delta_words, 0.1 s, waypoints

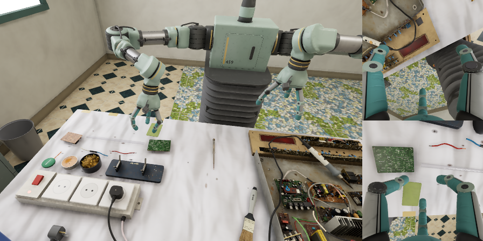R -130 541 607, -15 97 -21, -86 -2 52, 66, tips 0 -41 147, 36 21 147, -35 20 146. L 392 417 610, 0 100 0, -99 0 13, 142, tips 0 82 147, 71 -41 147, -71 -41 147. Camera 601, 2 64 77, 100 -3 0

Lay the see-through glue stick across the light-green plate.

R left 11 down 1 near 14 tipaway 2 cw 23 tipright 5t500501500i500500500m500500501 L right 0 tipaway 0
